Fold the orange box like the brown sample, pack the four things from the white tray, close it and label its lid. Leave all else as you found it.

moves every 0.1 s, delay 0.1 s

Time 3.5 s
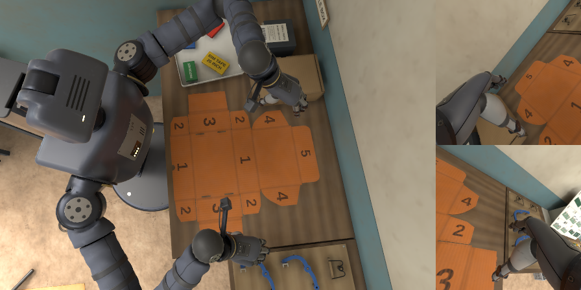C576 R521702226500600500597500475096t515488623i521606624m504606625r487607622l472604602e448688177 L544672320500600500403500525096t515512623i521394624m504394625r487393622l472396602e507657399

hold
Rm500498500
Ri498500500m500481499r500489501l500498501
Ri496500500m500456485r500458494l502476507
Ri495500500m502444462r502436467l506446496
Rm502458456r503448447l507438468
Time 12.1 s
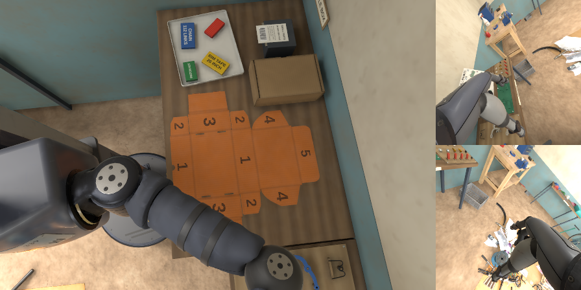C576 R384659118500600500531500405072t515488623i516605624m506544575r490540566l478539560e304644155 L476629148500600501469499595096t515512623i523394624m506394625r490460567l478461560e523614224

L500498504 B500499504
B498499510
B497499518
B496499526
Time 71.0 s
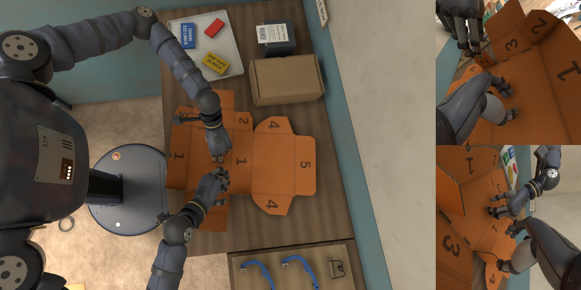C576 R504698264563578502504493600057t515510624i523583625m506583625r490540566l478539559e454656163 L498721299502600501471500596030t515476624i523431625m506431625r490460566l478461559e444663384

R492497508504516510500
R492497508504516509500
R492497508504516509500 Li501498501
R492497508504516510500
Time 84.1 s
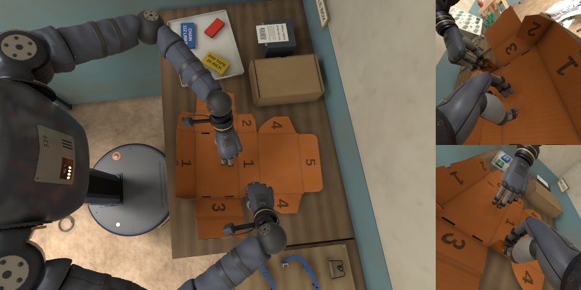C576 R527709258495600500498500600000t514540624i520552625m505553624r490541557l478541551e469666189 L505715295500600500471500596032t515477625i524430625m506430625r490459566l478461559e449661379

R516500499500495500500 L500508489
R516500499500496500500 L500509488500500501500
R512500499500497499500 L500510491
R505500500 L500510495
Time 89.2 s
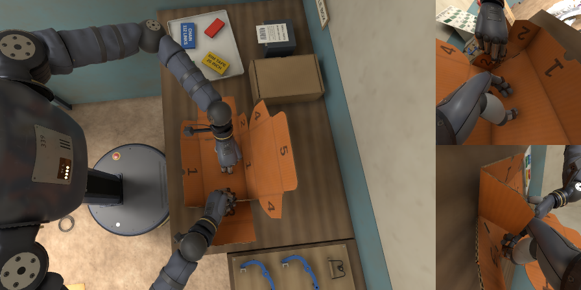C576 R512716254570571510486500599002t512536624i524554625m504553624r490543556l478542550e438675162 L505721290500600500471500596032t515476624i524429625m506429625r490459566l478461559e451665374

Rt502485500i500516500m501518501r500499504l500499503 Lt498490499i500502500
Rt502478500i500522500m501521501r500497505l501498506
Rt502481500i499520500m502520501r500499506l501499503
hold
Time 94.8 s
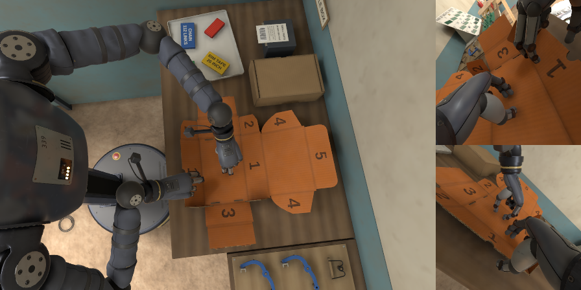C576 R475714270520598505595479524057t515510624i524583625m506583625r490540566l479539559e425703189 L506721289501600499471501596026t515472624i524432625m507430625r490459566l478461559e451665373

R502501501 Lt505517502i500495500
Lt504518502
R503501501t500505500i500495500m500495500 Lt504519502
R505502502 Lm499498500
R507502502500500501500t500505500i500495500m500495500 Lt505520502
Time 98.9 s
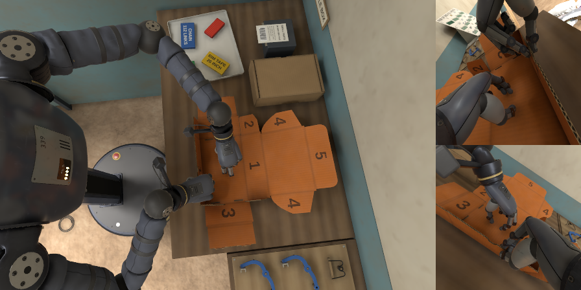C576 R488708272501598522597494523000t516529624i523541622m505540621r490542556l478542551e434701191 L505721289501600498471503596030t514470622i523429624m506420625r490459566l478461559e450666374

L499511505t502526502i501488501
L499499505t502526501i501487501m501499501
L500487504t500517501i501493501m501496501
Rt502525491i499491495m499494496 L501474502t499489500i500505500m501503500l501500500
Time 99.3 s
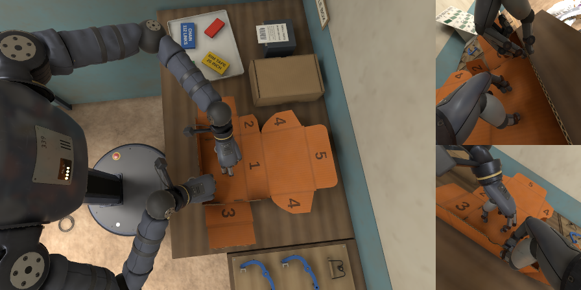C576 R489708272500597522597494524000t516529623i519542623m505540622r490543556l478542551e434701191 L505721290500600500471500596060t516493624i524419626m506416625r490459566l478461559e451665374

L499467506499496501500t500471498i499513499m500508498r500500497l501500498e501482511
L496468513498491503500t499499500i500500499m500502499r500501500l501500501
R502509502498499504500 L494474520497487505500t499501500i500499500m500504500r500500501
R503510503497498509500 L492481524496484507500t499505500
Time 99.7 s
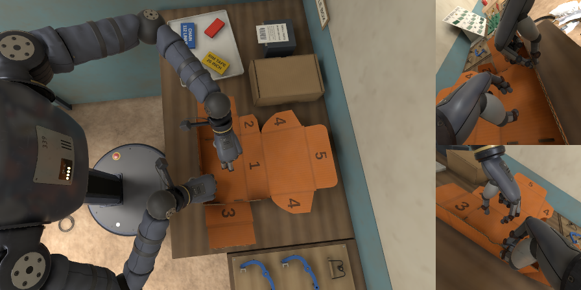C576 R489708272500598522597495524000t516529623i523542623m505540621r490543556l478542551e434701191 L504708292498600499465501594041t516479624i523426625m506421625r490460564l479461558e450659379

R503510503497498512500 L491486526495482507500t500498500
R503510503497498512500 L491487527495482507500t500498500m500501500
R502510503496497512500 L491486527496483507500
R502510502496497513500 L490485526496483507500
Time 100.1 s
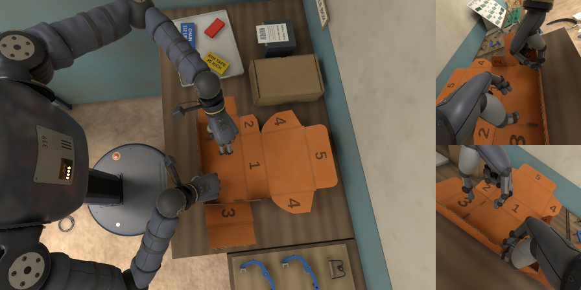C576 R490709272486597518596509526000t516529623i522541622m505540621r490543556l478542551e440699195 L499701303490599491443502582047t515484624i524422626m506422625r490460566l479461560e442656390

R502510502497497513500m499496498 L491486525496483507500
R502509502497498512500 L492488523496484506500
R500508502497498508500 L495492515497490504500
Rt502528490i497494497m499497499 L498498506
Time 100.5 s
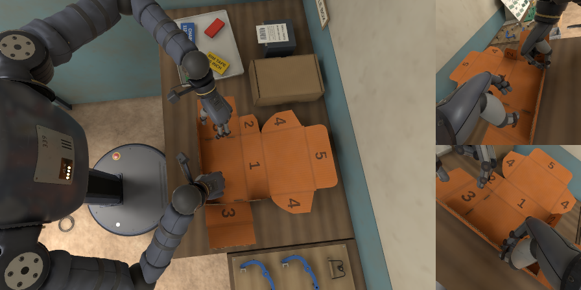C576 R490710273469594513592527529000t517527624i522540621m505540621r490543556l478542551e445697199 L494694313485597481424501565047t515484624i524422626m506422625r490460566l479461560e432653399

hold
R499507501 L501501500
hold
hold
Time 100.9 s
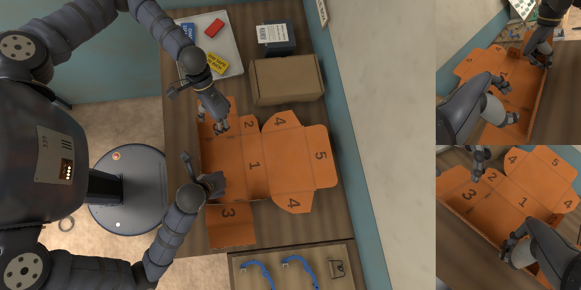C576 R490710273466593512591529530000t517527624i522540622m506540621r490543556l478542551e446697200 L494693314484597480422500563047t515484624i524422626m506422625r490460566l479461560e431652400

hold
L502502501
hold
hold
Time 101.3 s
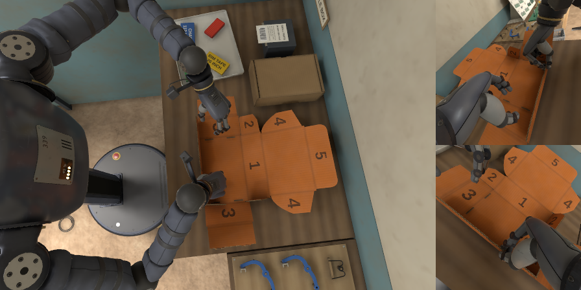C576 R490710273467593512591529530000t517527624i522540622m506540621r490543556l478542551e446697200 L494693314484597480422500563047t515484624i524422626m506422625r490460566l479461560e431652400

hold
Li500499500
Lt500505501i499494501m499507497
Lt500515501i496485501m499525482
Lt500521500i495477499m499530466
Lt500521498i494479497m500524456
Rt502529490i497493496m499498500 Lt500515497i495487497m501511471
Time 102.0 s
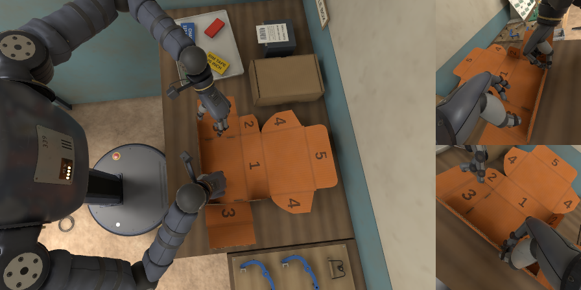C576 R490710273467593512591529530000t517527624i522540622m506540621r490543556l478542551e446697200 L494694314484597480422500563056t515497626i520407627m505446607r490460566l479461560e431652400

Lm501503484
Rt502529489m499497498 Lm501501494
Rm500494496 Lm500500496
hold
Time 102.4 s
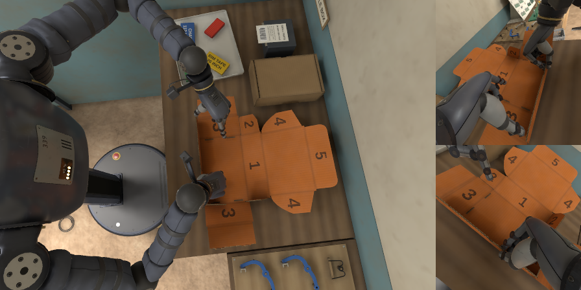C576 R490710273466593512591529530000t517528624i521541622m505540622r490543556l478542551e446697200 L494694314484597480422500563072t515512623i515394624m506457576r490460566l479461560e431652400

Rt502528490m499496498
R498507501
hold
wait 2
L498503511495496504500t500494502i500502501
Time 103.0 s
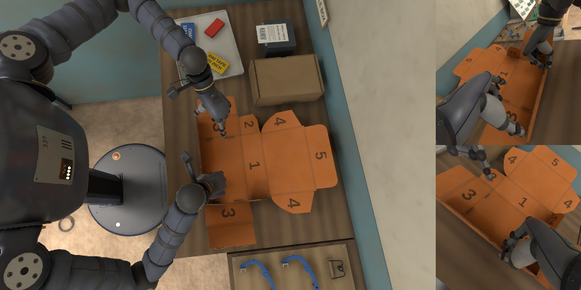C576 R490710273466593512591529530000t517528624i521540622m506541622r490543556l478542551e446697200 L494694314484597480422500563072t515512623i515394624m506457574r490460566l479461560e431652400

L495507521489492507500t500489502i499511502
L492510527486490509500e470500516
L491514527486490509500e470499515
L491524522489492507500i500502500
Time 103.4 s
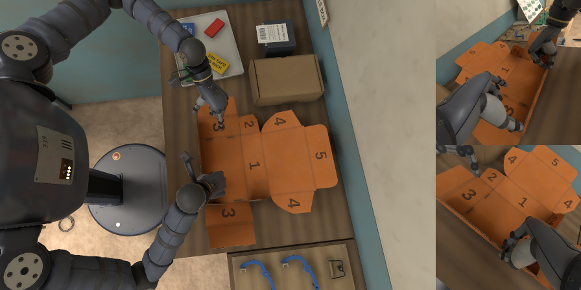C576 R490710273467593512591529530000t517528624i521540622m506541622r490543556l478542551e446697200 L492696321478592466417501555058t515503625i515403626m506457574r490460566l479461560e423653404

L491534514492494505500t500494501i500506501m500500499r500500499l500500499
L495532500496497503500t500499500i500502500m500500501
L499524488t501492501i501507501m500500499
L504513480t500502499i500498499m500500501
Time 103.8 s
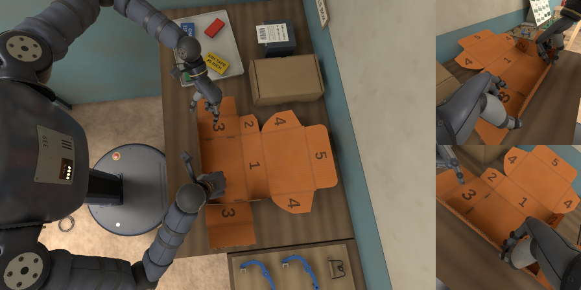C576 R490710273467593512591529530000t517528624i521540622m506541622r490543556l478542551e446697200 L488707326475585453412501547051t515498625i515409626m506457574r490460566l479460559e415656407

L509505480t500494500i500506500m500500499
L518500486t500504499i500496499m500500501r500500501l500500501
L524500492
L527500493t500504499
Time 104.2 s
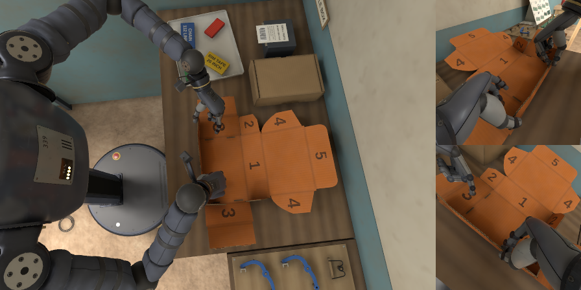C576 R490710273467593512591529530000t517528624i521540622m506541622r490543556l478542551e446697200 L491710318475585453412500548047t515496625i515412626m506457574r490460566l479460559e421660403

L527500490t500501500
L524500486500498501500
L521500482500496500500
L516500478500494500500t499497500e517499488
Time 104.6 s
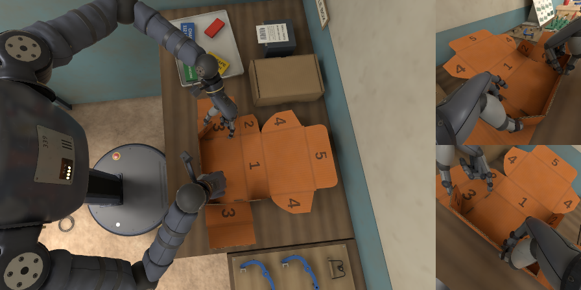C576 R490710273467593512591529530000t517528624i521540622m506541622r490543556l478542551e446697200 L502710314475585453412500547056t515503624i515407625m506457575r490460566l479460560e430662397

L510500476501491500500t499496500
L503501474501489500500t500496501
Rt501529489i498494496 L495501474500488500500t501496501
L489501478499488500500
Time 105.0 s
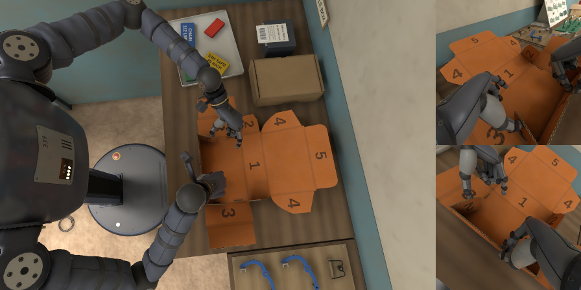C576 R490710273466593512591529530000t517528624i521540622m506541622r490543556l478542551e446697200 L506710304480585451407499536055t514501624i515407625m506457575r490460566l479460560e436662392

L485501483499488500500
Ri499495498 L485501489500490500500t502499500
L487498494500492500500
L493489497
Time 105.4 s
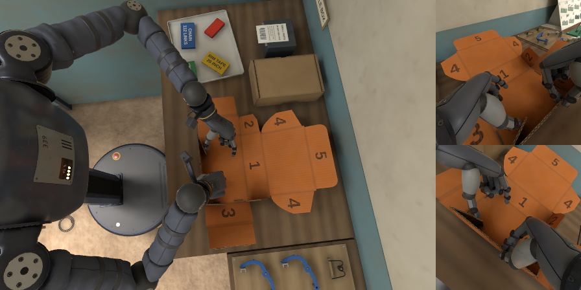C576 R490710273467593512591529530000t517528624i521541622m506541622r490543556l478542551e446697200 L501710296489585448402500520051t514498625i515407625m506457575r490460566l479460560e434666391

Ri497492496m499495497 L499480500t502502500
L503474500
L504476501t501504500
Rm499494495 L503485501t500502500
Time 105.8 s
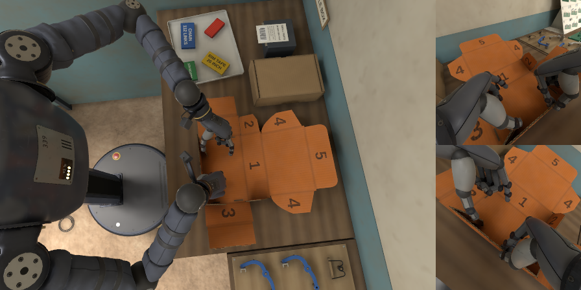C576 R490710273466593512591529530000t517528624i521541622m505541622r490543556l478542551e446697200 L499703295491585448401500517051t516498625i515407625m506457575r490460566l479460560e434665392

Lt499501500
L501500500
Ri498494496m499494496
hold
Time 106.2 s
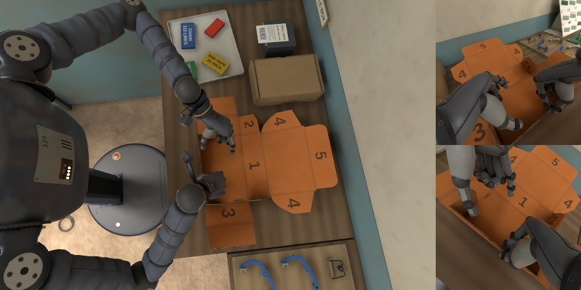C576 R490710273466593512591529530000t517528624i521540622m505541622r490543556l478542551e446697200 L500699296491585448401500517053t515500625i515407625m506457575r490460566l479460560e435663392

Rm499495497
Ri499495497
hold
Ri500497498 L500500506501498501500e499495503
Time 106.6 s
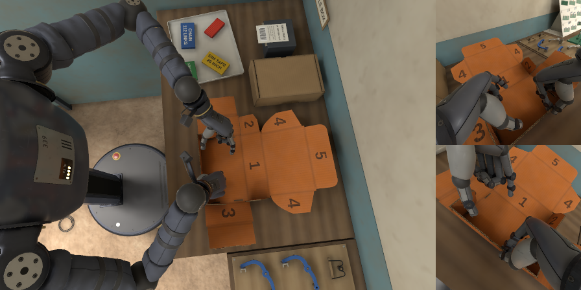C576 R490710273466593512591529530000t517528624i519540622m506541622r490543556l478542551e446697200 L500699295491585448401500517053t515500625i515407625m506457575r490460566l479460560e435663392

Ri502500500 L500499517504495501500e496491508
L499498531508492502500
Ri498493496 L498497543510490503500
L499496551512488503500
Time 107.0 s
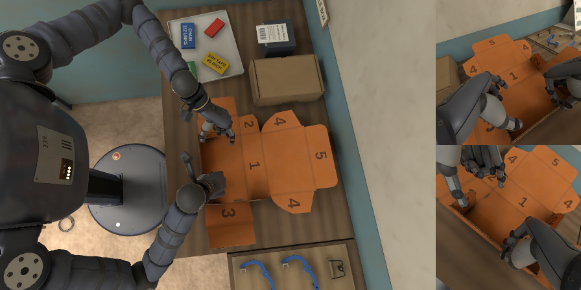C576 R490710273466593512591529530000t517529623i522542623m506542622r490543556l478542551e446697200 L499698305493588454400496508053t515500625i515407625m506457575r490460566l479460560e433660395

L499497553513487504500
L504500549512485504500
L514508540510484503500
L525517527507484503500e511500493
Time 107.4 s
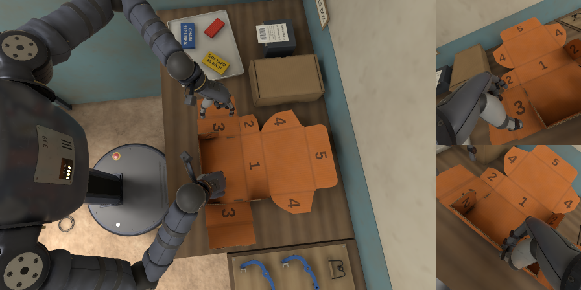C576 R490710273467593512591529530000t517529623i521542622m506541622r490543556l478542551e446697200 L500698327497595469401492486053t515500625i515407625m506457575r490460566l479460560e427654402

L533523512504485502500
R499507501500500502500 L537526503502486500500
L538528499500486500500
R498506501 L534527499500488500500
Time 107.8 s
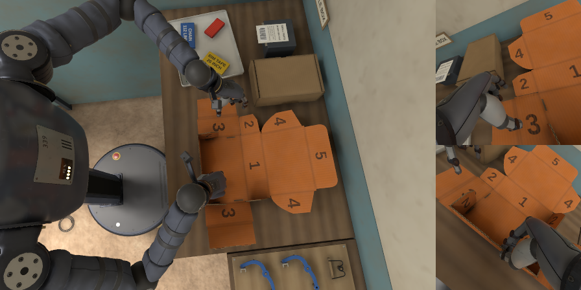C576 R490710273466593512591529530000t517529623i521542622m506541622r490543556l478542551e446697200 L514707332501596473407491465053t515500625i515407625m506457575r490460566l479460560e433657397

L525525499500491500500
L516522498500495499500
L509520496
L502515493
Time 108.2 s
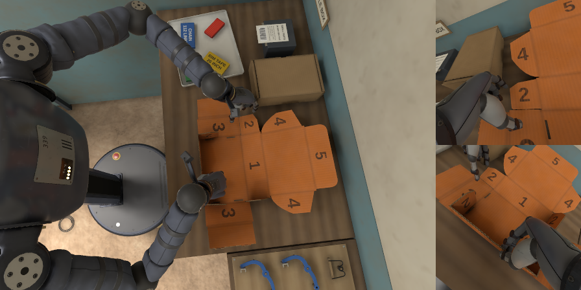C576 R490710273466593512591530529000t517529623i521542622m506541622r490543556l478542551e446697200 L524718331504596473411491455053t515500625i515407625m506457575r490460566l479460560e440664388

L496507488
L492497486501500499500
L490488488501501498500e501495502
L489481490499505500500
